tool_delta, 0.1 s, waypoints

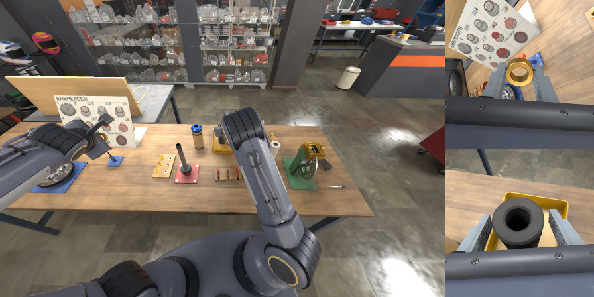R -6 601 681, -22 59 78, 96 0 27, 79. L -428 367 371, -37 61 70, 56 75 -36, 36. Base. Head -12 49. Camera 1499, 0 75 66, 100 0 0

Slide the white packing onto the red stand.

R502502485501500499500 L500500500500500500490 B500500500 E505500
